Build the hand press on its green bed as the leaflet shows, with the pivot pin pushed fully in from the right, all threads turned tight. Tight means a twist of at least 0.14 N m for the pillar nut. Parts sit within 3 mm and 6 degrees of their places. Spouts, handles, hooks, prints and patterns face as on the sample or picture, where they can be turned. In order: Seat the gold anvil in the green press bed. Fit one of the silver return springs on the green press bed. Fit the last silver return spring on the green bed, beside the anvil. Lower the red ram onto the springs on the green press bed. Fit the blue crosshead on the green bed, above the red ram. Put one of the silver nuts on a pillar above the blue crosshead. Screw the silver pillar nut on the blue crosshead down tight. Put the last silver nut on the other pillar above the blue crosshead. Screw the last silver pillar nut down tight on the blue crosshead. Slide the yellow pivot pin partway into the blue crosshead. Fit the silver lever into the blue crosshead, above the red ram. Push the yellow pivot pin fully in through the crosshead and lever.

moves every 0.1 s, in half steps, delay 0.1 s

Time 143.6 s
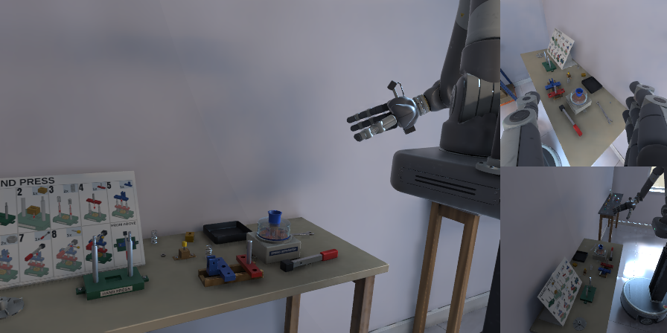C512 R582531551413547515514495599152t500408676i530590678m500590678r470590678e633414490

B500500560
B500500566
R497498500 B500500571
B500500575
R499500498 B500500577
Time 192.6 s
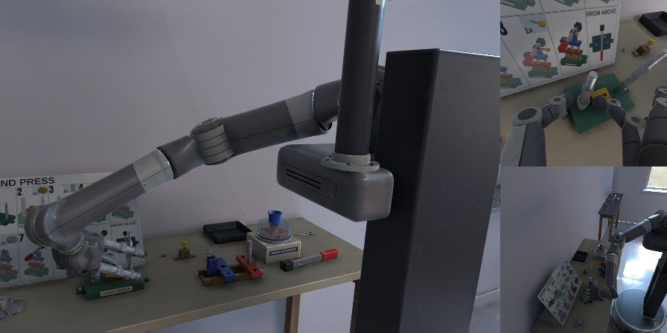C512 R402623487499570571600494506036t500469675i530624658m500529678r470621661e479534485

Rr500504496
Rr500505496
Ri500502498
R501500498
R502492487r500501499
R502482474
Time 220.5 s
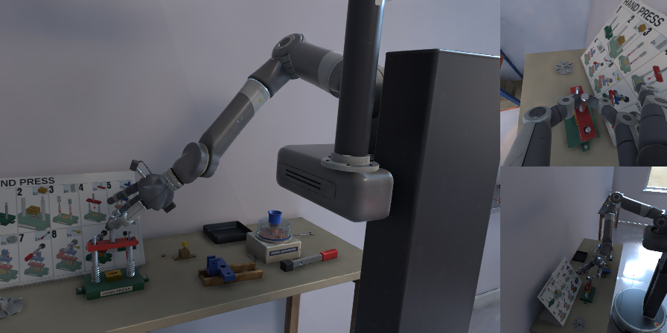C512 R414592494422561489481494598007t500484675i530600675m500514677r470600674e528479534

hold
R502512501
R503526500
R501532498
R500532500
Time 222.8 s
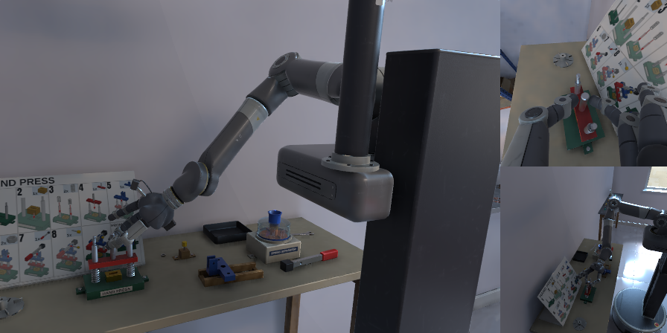C512 R414605493421561489481494598022t500477676i530605672m500522678r470606671e527491536

Rt500497500i500513489r500513490
Ri500514489r500514488
Rr500512490
Ri500507494r500509492
Ri500505496r500508493
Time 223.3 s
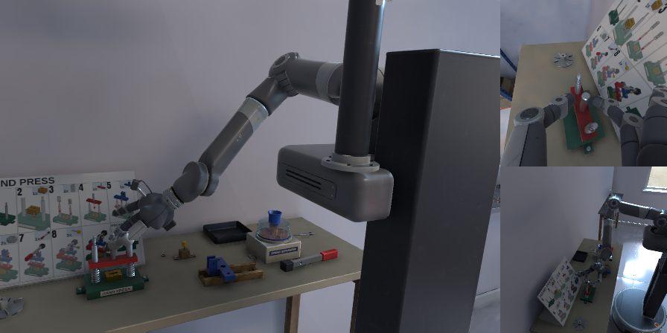C512 R414605493421561489481494598029t500472676i530621660m500525678r470619662e527491536

Rr500505496
Rr500504496
Rr500501499
R502498501
R510490503
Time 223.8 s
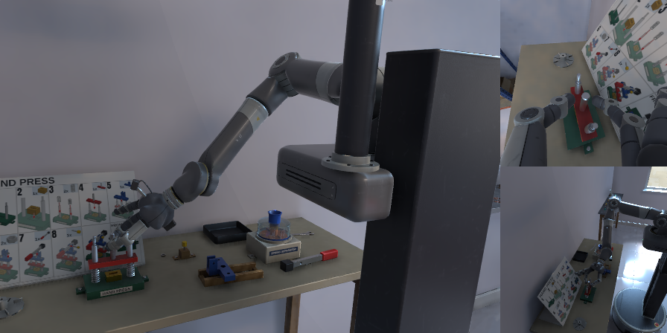C512 R414605493421561489481494598029t500472676i530624657m500525678r470625657e527491536

R519482504
R526478505
R528476506
R529472504
R530468503
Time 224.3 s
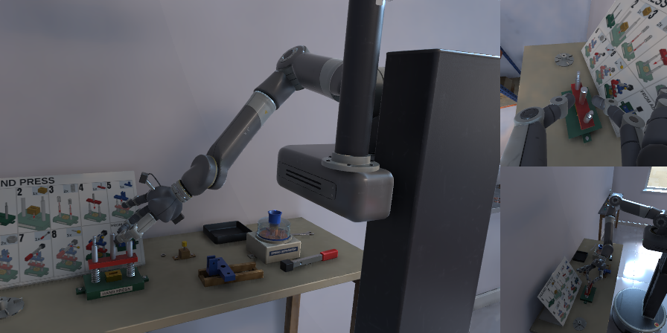C512 R420599495421561489482494598029t500472676i530624657m500525678r470625657e532486537

R532466504
R531466505
R526470505
R519478504
R509488502
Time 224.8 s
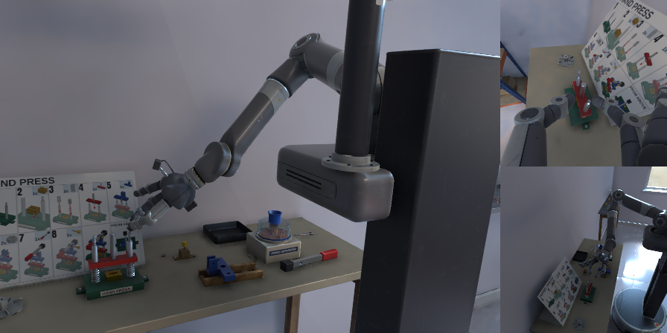C512 R428591496421561489482494598029t500472676i530624657m500525678r470625657e541477538

hold
hold
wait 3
R498500499
hold
hold
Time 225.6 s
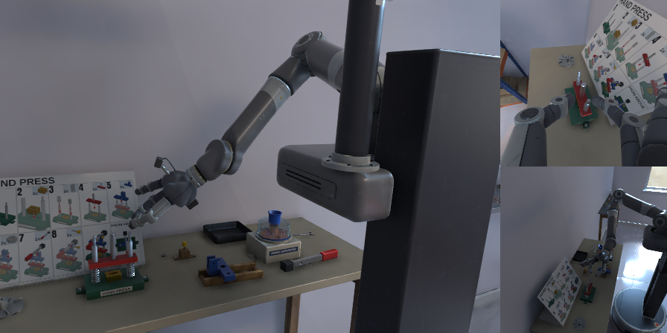C512 R428590496421561489481494598029t500472676i530624657m500525678r470625657e542476538

hold
Rt500497502m500504502
Rt500481506m500519505
Rt500458506m500541505
Rt500442500m500551501
Rm500548495
hold
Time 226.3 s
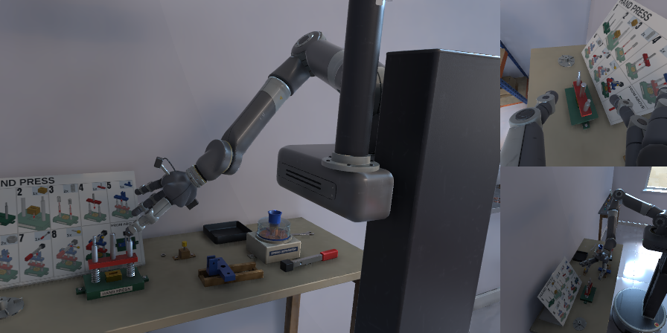C512 R428590496421561489481494598115t500430682i530624657m500569683r470625657e542476538

Rt500483494m500515496
hold
Rt500494498
R510500503500498500500t500507499m500491500
R530504510500496497500t500512500m500488500
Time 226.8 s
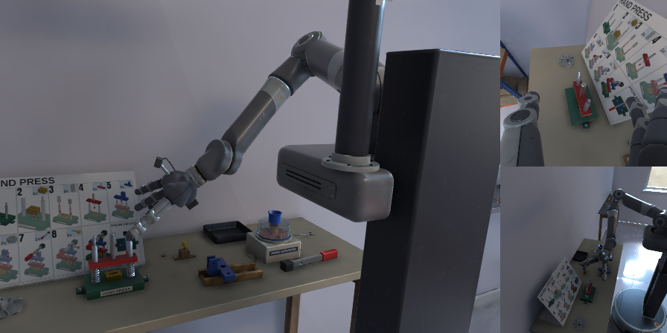C512 R429590496422561489481494598152t500406676i530624657m500591678r470625657e542476538

R553508516500496497500m500489500
R571510522500494497500t500508498m500497499
R585516526499492494500t500501499m500497500
R594524527499490492500t500501500
R597530527498490493500t500501500
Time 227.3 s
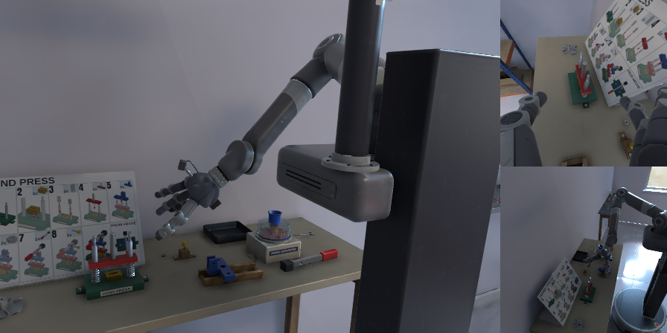C512 R449594502426565483474495597134t500420676i530624657m500577678r470625657e563477540

R596534529499490494500t500505502i500498501m500490502r500498502
R596538529499490494500t500502500i500500499m500499500r500499500
R591542528500490493500t500505501i500499501m500491501r500498501
R589546528500490493500t500499499i500502499m500504499r500501499
R589550528498490493500r500505496
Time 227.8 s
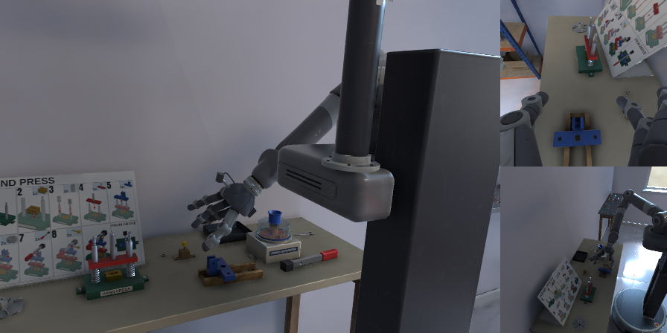C512 R473604509430568477466497594124t500424677i530624657m500571679r470620661e587485539

R573552522499492494500t500498499r500505496
R543554512501496496500r500503497
R513552502500498497500
R495540496500498497500r500501499
R492524497r500503497
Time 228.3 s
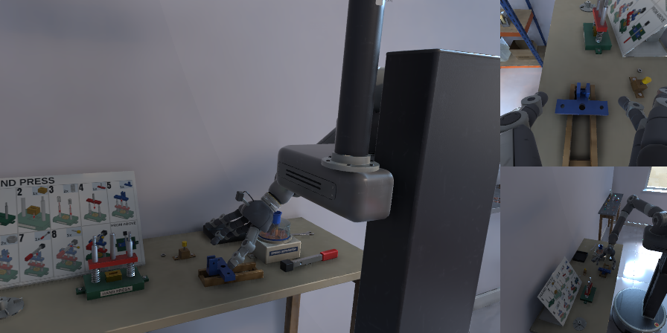C512 R486618512434570473461499592130t500422676i530624657m500576678r470622659e603499535

R496510499
hold
R500500500
hold
hold
hold
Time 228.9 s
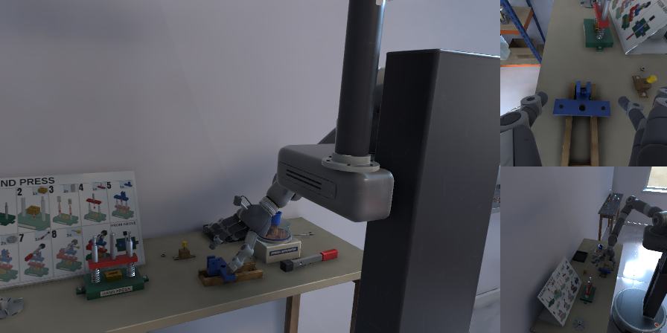C512 R485620512434571473461499592130t500422676i530624657m500576678r470622659e600501536

R498516499
R497530498500502500500
R497534498
R500532500
R502526501
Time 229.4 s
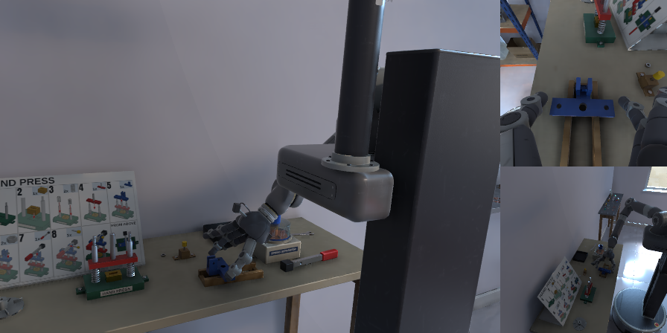C512 R485627512434571474462499592130t500422676i530624657m500576678r470622659e599507536

R500520500
R500510500
hold
hold
hold
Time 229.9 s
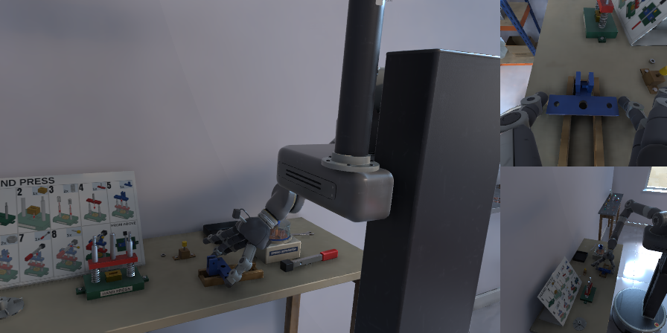C512 R485630512434571474462499592130t500422676i530624657m500576678r470622659e599510536

R500500500t500504500m500497500r500502498
Rt500508500m500495500
Rt500508502i500499501m500488502r500501499
Rt500501500i500500499m500498500r500503497
Rt500497500m500497500
Rt500505501i500500499m500490501r500503498
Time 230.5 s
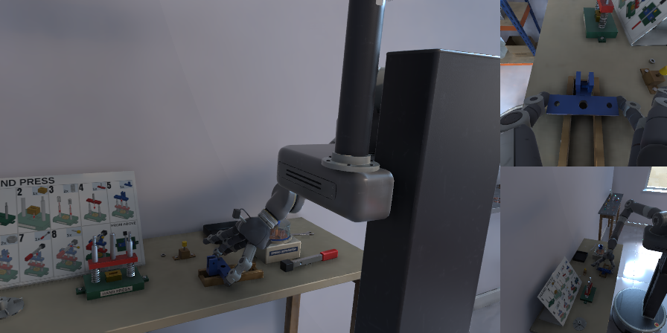C512 R485630512434571474462499592119t500427677i530623659m500569679r470621660e599510536

Rt500520501i500499501m500468499r500499500
Rt500534500i500497503m500450494r500495504
Rt500533499i500494504m500449493r500492506
Rt500534498i500493506m500448492r500492506
Rt500533499i500492505m500450493r500492506
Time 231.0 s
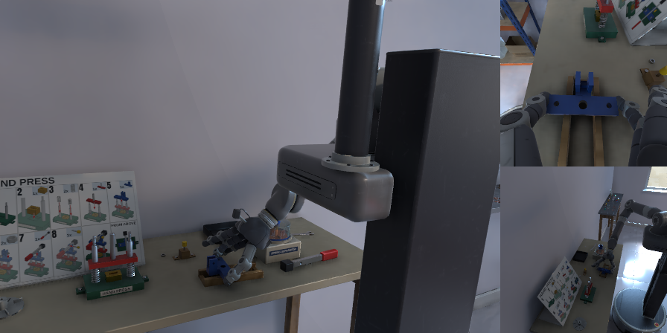C512 R485630512434571474462499592113t500430677i530613666m500566679r470615665e599510536

Rt500530499i500492505m500453494r500492505
Rt500526500i500492505m500458496r500492505
Rt500523500i500492505m500462497r500492505
Rt500521501i500492504m500466498r500492505
Rt500519501i500494503m500469499r500492504
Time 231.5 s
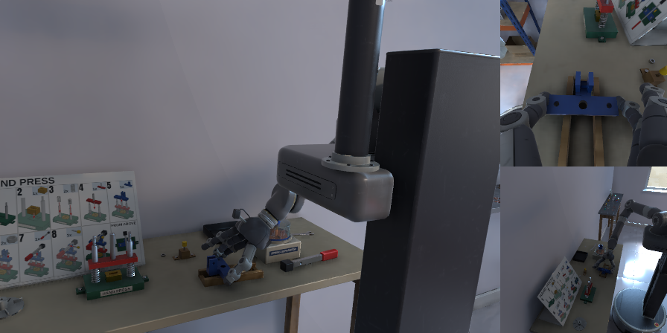C512 R485630512434571474462498592113t500430676i530603672m500566679r470605672e599510536

R500496500t500518501i500496502m500471499
R500484500t500517501i500495502m500472499
R500468500r500496502
R500458500t500525501i500497501m500461497r500498501
R500452500500502500500t500533499m500450493r500498501
